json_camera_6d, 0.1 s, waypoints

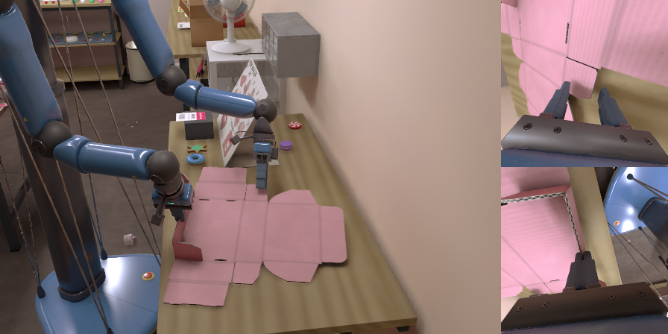R -187 129 1246, 5 58 82, -100 -4 9, 2. L 33 53 1416, -5 100 -4, 9 4 100, 50. Base. Camera 1569, -1 -87 -50
{"right": {"position": [-0.187, 0.129, 1.246], "rotation": [-0.083, 0.816, -0.572, -0.995, -0.037, 0.091], "gripper": 0.002}, "left": {"position": [0.033, 0.053, 1.416], "rotation": [-0.995, -0.049, 0.090, 0.088, 0.043, 0.995], "gripper": 0.050}, "base": [0.000, 0.000, 0.000]}

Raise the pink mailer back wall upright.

{"right": {"position": [-0.186, 0.132, 1.254], "rotation": [-0.086, 0.781, -0.619, -0.995, -0.038, 0.090], "gripper": 0.000}, "left": {"position": [0.031, 0.065, 1.400], "rotation": [-0.995, -0.038, 0.096, 0.095, 0.040, 0.995], "gripper": 0.050}, "base": [0.000, 0.000, 0.000]}
